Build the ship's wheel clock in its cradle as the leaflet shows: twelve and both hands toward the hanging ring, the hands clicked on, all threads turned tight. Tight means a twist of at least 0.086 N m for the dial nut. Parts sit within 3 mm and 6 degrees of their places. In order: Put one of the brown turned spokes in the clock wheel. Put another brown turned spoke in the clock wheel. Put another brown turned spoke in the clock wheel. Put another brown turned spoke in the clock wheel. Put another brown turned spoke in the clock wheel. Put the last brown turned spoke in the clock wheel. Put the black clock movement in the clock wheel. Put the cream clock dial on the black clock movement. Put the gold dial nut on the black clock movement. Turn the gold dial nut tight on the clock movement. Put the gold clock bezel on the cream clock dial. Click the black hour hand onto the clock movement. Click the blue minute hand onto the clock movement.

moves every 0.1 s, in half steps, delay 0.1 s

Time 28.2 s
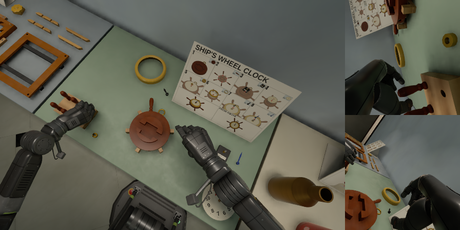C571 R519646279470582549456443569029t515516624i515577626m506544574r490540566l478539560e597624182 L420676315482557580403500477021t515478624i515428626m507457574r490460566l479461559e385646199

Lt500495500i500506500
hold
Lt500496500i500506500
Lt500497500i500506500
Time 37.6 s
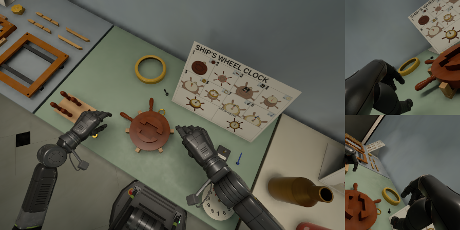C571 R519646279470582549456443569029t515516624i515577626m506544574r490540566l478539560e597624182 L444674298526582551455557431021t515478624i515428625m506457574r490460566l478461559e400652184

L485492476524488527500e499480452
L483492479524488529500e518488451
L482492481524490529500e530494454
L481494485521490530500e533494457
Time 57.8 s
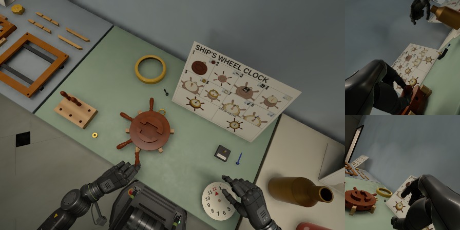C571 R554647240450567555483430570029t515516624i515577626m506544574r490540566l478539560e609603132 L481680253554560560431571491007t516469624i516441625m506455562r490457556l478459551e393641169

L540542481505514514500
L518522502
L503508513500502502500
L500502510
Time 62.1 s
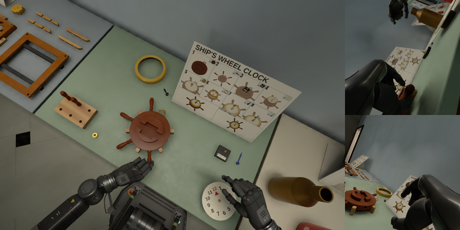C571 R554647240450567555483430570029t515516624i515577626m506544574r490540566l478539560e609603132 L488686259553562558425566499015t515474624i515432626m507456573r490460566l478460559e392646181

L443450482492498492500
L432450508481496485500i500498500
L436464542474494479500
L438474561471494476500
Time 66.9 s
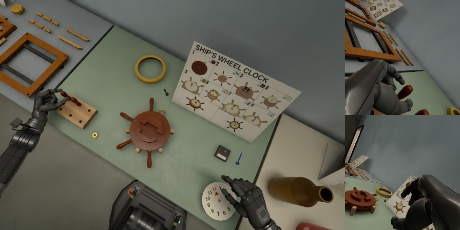C571 R553647240450567555483430570029t515516624i515577626m506544574r490540566l478539560e609603132 L394677329573522564566500425018t515477625i515430626m507456574r490460566l479461560e375637209

Lt500494500i500506500
Lt500494500i500506500
Lt500495500i500506500
Lt500495500i500506500
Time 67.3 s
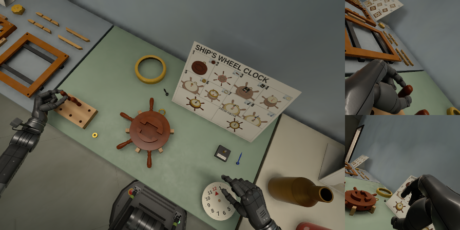C571 R553647240450567555483430570029t515516624i515577626m506544574r490540566l478539560e609603132 L394677329573522564566500425008t515470625i515438626m507456574r490460566l479461560e374637209

Lt500498499i500503499
Lt500494498i501506498m500501499r500500499l500499499
Lt501489496i502510496m500500497r500500497l500500497
L501496502t501487496i502512496l501500497
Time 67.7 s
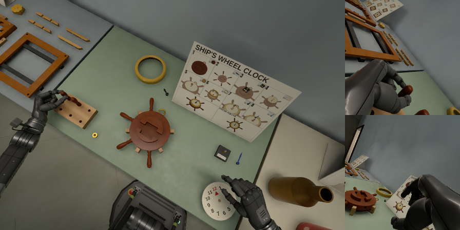C571 R553647240450567555483430570029t515516624i515577626m506544574r490540566l478539560e609603132 L394677329573522564566500425006t515469624i516439625m507456573r490460565l479461558e374637209

L501478502m500500497r500500497l501500497
L501458502m500500497r500500497l501499497
L502448500m500500497
L508446500500502502500m500500497r500500497l500500498
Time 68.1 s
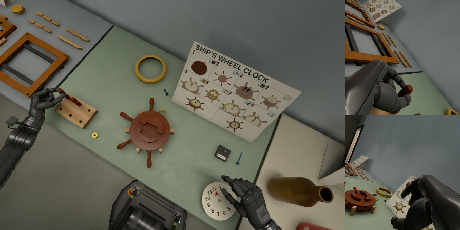C571 R553647240450567555483430570029t515516624i515577626m506544574r490540566l478539560e609603132 L394670329573523564566500425006t515469624i516439625m507456569r490460561l479460555e372634207

L542446504503508511500m500500497l500500498
L578446509505514522500m500500497r500499497l500500498
L598448510505518530500
L603448507506520532500m500500497r500499498l500499499
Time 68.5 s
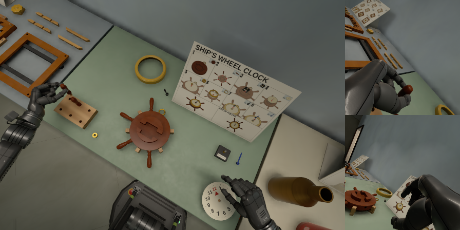C571 R553647240450567555483430570029t515516624i515577626m506544574r490540566l478539560e609603132 L407659330575532558558511419006t515468624i516439625m507456566r490459558l479460552e371633208

L600452504505520530500
L599456500503522530500
L599462498502522532500m500499499r499499499l500499499e482468549
L596466495500522533500e482462557
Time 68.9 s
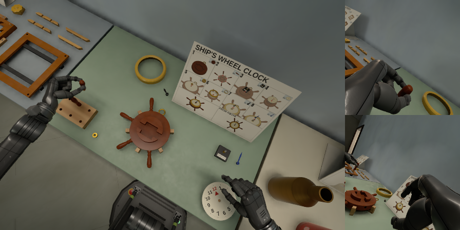C571 R553647240450567555483430570029t515516624i515577626m506544574r490540566l478539560e609603132 L428651329574547548541525412006t515468624i516439625m507455563r490459557l478459552e368629215

L595470493498522533500e484460564
L596476489499522531500e487456571
L594480486497522530500
L593484482494522532500
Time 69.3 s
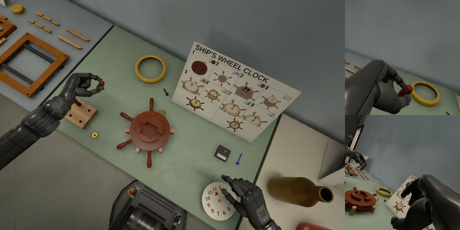C571 R553647240450567555483430570029t515516624i515577626m506544574r490540566l478539560e609603132 L451646326566566534518531406006t515468624i516439625m507455563r490458556l478458551e366620230

L590490479494520532500
L586496478494520532500
L582500475492520531500
L581504473490520531500
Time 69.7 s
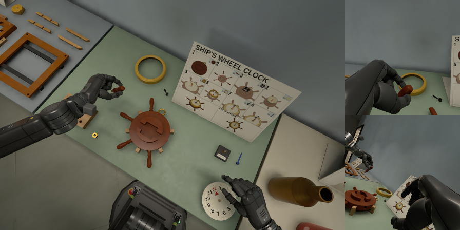C571 R554647240450567555483430570029t515516624i515577626m506544574r490540566l478539560e609603132 L466646321555580524500529404006t515468624i516439625m507455563r490458556l478458551e370613248

L580508468488520530500
L580512466488520530500
L577516464486520530500
L578520462486520532500
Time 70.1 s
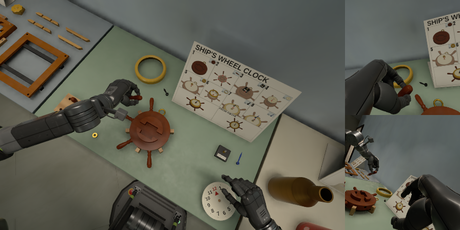C571 R554647240450567555483430570029t515516624i515577626m506544574r490540566l478539560e609603132 L484650312535593507478516404006t515468624i516439625m507455563r490458556l478458551e385622259

L576524461486518532500
L572528460486516530500
L568532457485516529500
L567534455485516529500
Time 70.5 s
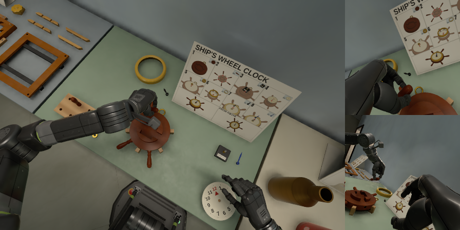C571 R554648240450567555483430570029t515516624i515577626m506544574r490540566l478539560e609603132 L497656304516599495466501406006t515468624i516439625m507455563r490458556l478458551e405629268

L565536454485516529500e596512528
L563540452482516531500
L562546449482516531500
L558548448483514529500
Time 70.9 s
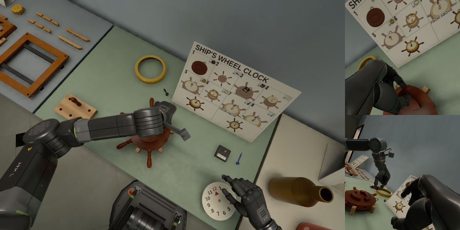C571 R554648240450567555483430570029t515516624i515577626m506544574r490540566l478539560e609603132 L510665294493598482457481412006t515468624i516439625m507455563r490458556l478458551e426632272

L556550448481512528500
L554552448480512530500
L553556445480512530500
L551556445481512528500
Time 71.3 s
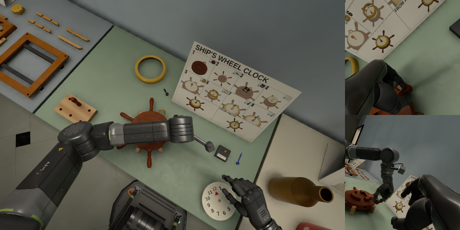C571 R554648240450567555483430570029t515516624i515577626m506544574r490540566l478539560e609603132 L522679280467589468457456422006t515468624i516439625m507455563r490458556l478458551e447634270

L544556449483512527500e584488486
L535548459486510521500e570482491
L513530481491506512500e536490495
L492512498t502489497r500499499
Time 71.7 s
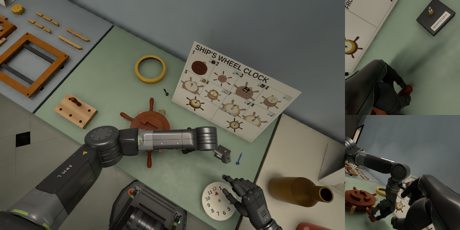C571 R554648240450567555483430570029t515516624i515577626m506544574r490540566l478539560e609603132 L528687273453580463459443429006t515468624i516439625m507455563r490458556l478458551e461632268

L486502505
hold
hold
hold
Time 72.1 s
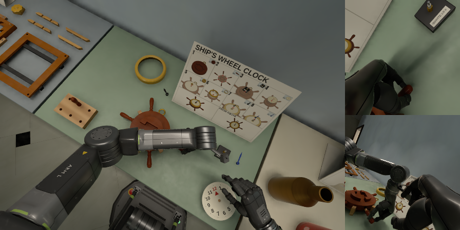C571 R554648240450567555483430570029t515516624i515577626m506544574r490540566l478539560e609603132 L526687274453580463459443429007t516469624i516439625m507455563r490457556l478458551e460632268

hold
hold
L496498499
hold
L496498499
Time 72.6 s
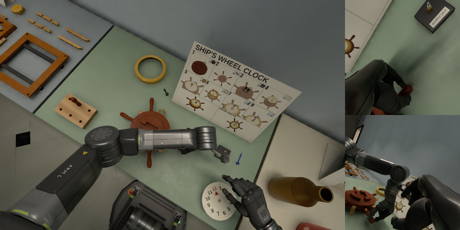C571 R554648240450567555483430570029t515516624i515577626m506544574r490540566l478539560e609603132 L526687274453580463459443429007t516469624i516439625m507455563r490457556l478458551e460633268

hold
hold
L491498504501500502500
L486496507
L486496507
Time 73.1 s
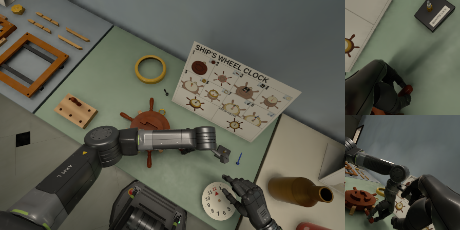C571 R554648240450567555483430570029t515516624i515577626m506544574r490540566l478539560e609603132 L525687274452580464459443428007t516469624i516439625m507455563r490457556l478458551e459632268

L488498505
L488500507
L486498507
L489498503
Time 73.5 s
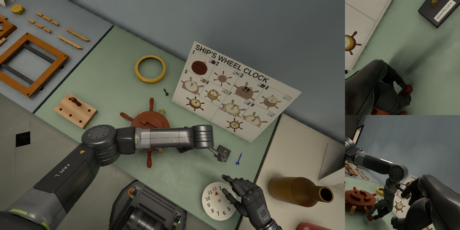C571 R554648240450567555483430570029t515516624i515577626m506544574r490540566l478539560e609603132 L523687276452580464459443428007t516469624i516439625m507455563r490457556l478458551e457633269

hold
hold
L493498504
L486498507
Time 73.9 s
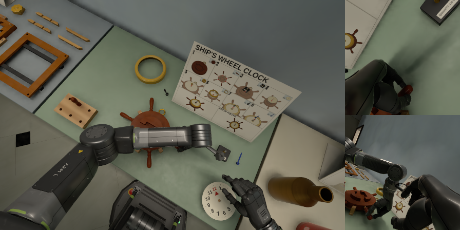C571 R554648240450567555483430570029t515516624i515577626m506544574r490540566l478539560e609603132 L522687276452580464459443428007t516469624i516439625m507455563r490457556l478458551e456633269

L481498510
L482498508t500492498i501509497
L488498505t500497499i500503499
Lt500501500i500499500
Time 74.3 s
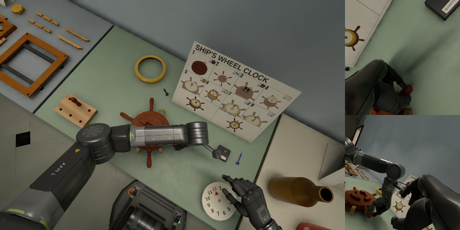C571 R554648240450567555483430570029t515516624i515577626m506544574r490540566l478539560e609603132 L519687278452580464459443428007t516469624i515439625m507455563r490457556l478458551e453633270

Lt500501500i500499500
Lt500502500i500498500
Lt500502500i500498500
Lt500504500i500496500
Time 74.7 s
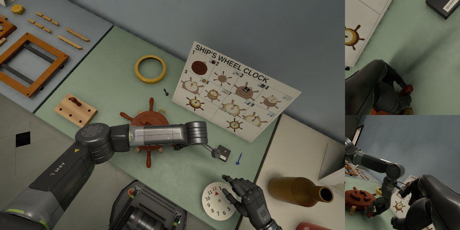C571 R554648240450567555483430570029t515516624i515577626m506544574r490540566l478539560e609603132 L519687278452580464459443428010t516471624i515437625m507455563r490457556l478458551e453633270

Lt500503500i500496500m500501503r500501502l500501502
Lr500501504l500501503
Lm499500506r500503505l501503504
Lm499500506r500501506l501501505
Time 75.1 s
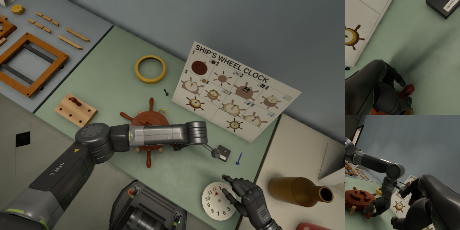C571 R554648240450567555483430570029t515516624i515577626m506544574r490540566l478539560e609603132 L519687278452580464459443428015t515474624i515433625m507456566r490459560l478460554e453633270

Lm500499504r500500504
Lm500500502r500499503l500500503
Lm500500502r500500502
Lr500500502l500500502
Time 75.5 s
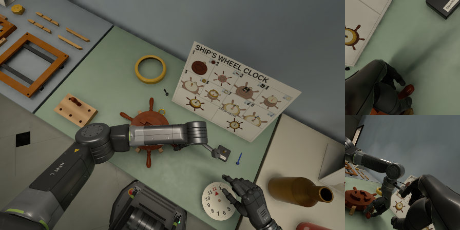C571 R554648240450567555483430570029t515516624i515577626m506544574r490540566l478539560e609603132 L519687278452580464459443428015t515474624i516432625m506456571r490459564l478461558e453633270

L500492502t500503500i500497500m500500502
L508464516503498497500t500504500i500495500m500500502r500500501
L513438530505494489500t500504500
L492444531507490479500
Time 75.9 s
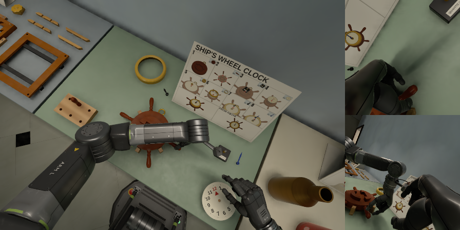C571 R554648240450567555483430570029t515516624i515577626m506544574r490540566l478539560e609603132 L521680281456582464459446427021t515478624i516428625m506456573r490459566l478461559e453630272

L461466525509484471500m500501501
L443480521510482467500
L442482519510482467500
L442482517512482468500e395504492
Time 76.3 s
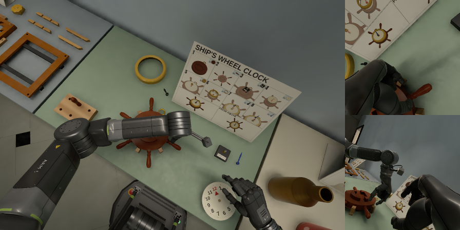C571 R554647240450567555483430570029t515516624i515577626m506544574r490540566l478539560e609603132 L511675287483593468458463417022t515479624i516427625m506457574r490459566l478461559e434632273

L444482517512482468500
L444484519510482467500
L442488517510482467500
L440488518512480468500
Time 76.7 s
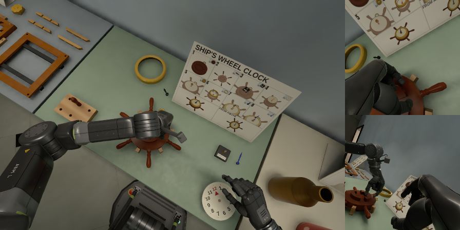C571 R554648240450567555483430570029t515516624i515577626m506544574r490540566l478539560e609603132 L501672291510597476463481409022t515479624i516427625m506457574r490459566l478461559e412632269

L440486516512480470500
L440488516512480470500
L440490516512480468500
L440490516512478470500
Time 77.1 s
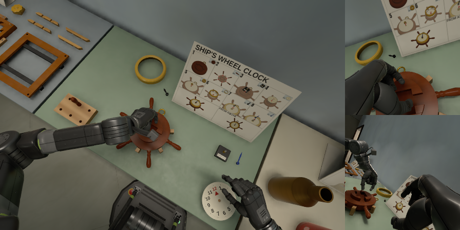C571 R554647240450567555483430570029t515516624i515577626m506544574r490540566l478539560e609603132 L489669295534593488475497403022t515479624i516427625m506457574r490459566l478461559e391628260

L438492516512478470500
L438494516512478470500
L436494515512478470500e432456452
L437494513512478470500
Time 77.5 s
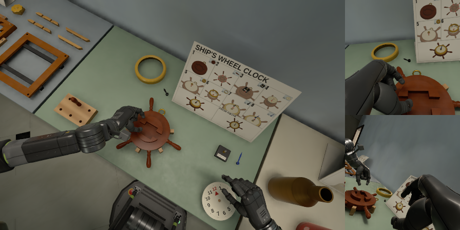C571 R554647240450567555483430570029t515516624i515577626m506544574r490540566l478539560e609603132 L478668298552585501489508401022t515479624i516427625m506457574r490459566l478461559e375620249

L439496514511478472500
L437498513511476472500
L437500513511474472500
L433502512511474472500
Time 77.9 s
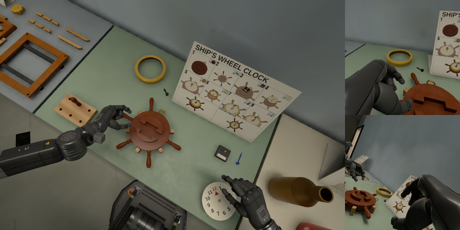C571 R554647240450567555483430570029t515516624i515577626m506544574r490540566l478539560e609603132 L465666301567572517508516402022t515479624i516427625m506457574r490459566l478461559e366618235

L431504512511474472500
L429504511511472474500
L431506512511470474500e532564380
L431506512511470474500e547566386
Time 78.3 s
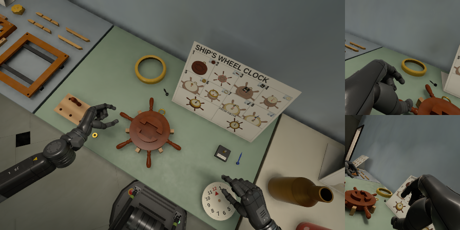C571 R553647240450567555483430570029t515516624i515577626m506544574r490540566l478539560e609603132 L449666305575553539534520408022t515479624i516427625m506457574r490459566l478461559e368630210

L431508512511472474500e564566392
L429510511508472475500e575564405
L427510511508470475500e584560418
L427510511508468477500
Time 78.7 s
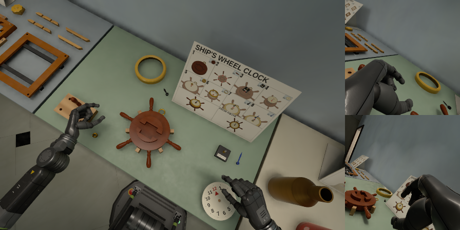C571 R554647240450567555483430570029t515516624i515577626m506544574r490540566l478539560e609603132 L435667307574538556553518417022t515479624i516427625m506457574r490459566l478461559e383643190

L430510509508470477500
L428514509508468477500
L423516510506468477500
L422516507503466478500
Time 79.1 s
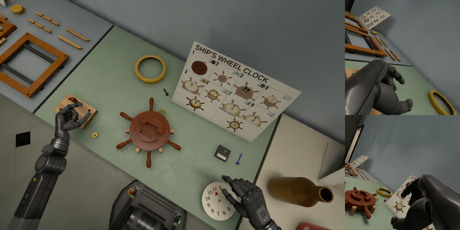C571 R554647240450567555483430570029t515516624i515577626m506544574r490540566l478539560e609603132 L419670309564523573573511432022t515479624i516427625m506457574r490459566l478461559e401652181

L424518508503468480500
L429520511502468482500
L440520516502472484500
L473520526500482490500
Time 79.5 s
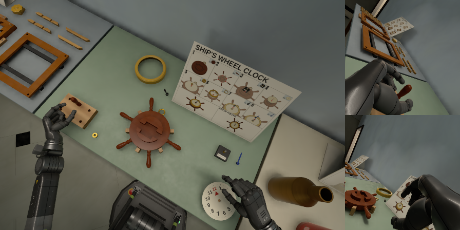C571 R554647240450567555483430570029t515516624i515577626m506544574r490540566l478539560e609603132 L403673312549514586587502450022t515479624i516427625m506457574r490459566l478461559e414657183

L502516533501492496500
L510508525
hold
L500500502
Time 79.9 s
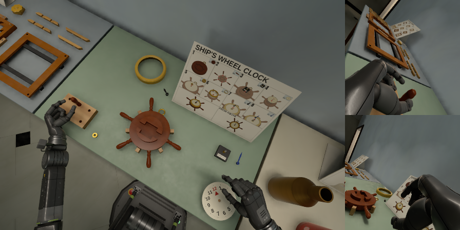C571 R554647240450567555483430570029t515516624i515577626m506544574r490540566l478539560e609603132 L403675316546512588588500453022t515479624i516427625m506457574r490459566l478461559e418660188

hold
L501500504
L507504512
L511508521
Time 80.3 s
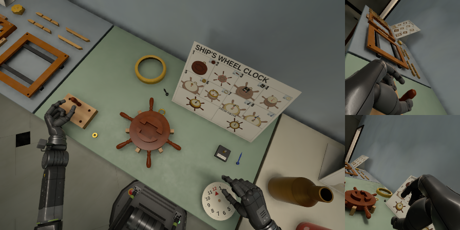C571 R554647240450567555483430570029t515516624i515577626m506544574r490540566l478539560e609603132 L404676317546512588588501453022t515479624i516427625m506457574r490459566l478461559e419660189

L514510526498500500500
L514508526
L508504516
L502502507
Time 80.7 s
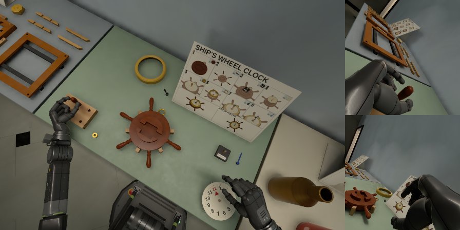C571 R554647240450567555483430570029t515516624i515577626m506544574r490540566l478539560e609603132 L406678321546513588588500453022t515479624i516427625m506457574r490459566l478461559e420661193

hold
Lt500497500i500503500
Lt500495500i500505500
hold
Lt500496500i500505500
Lt500496500i500505500
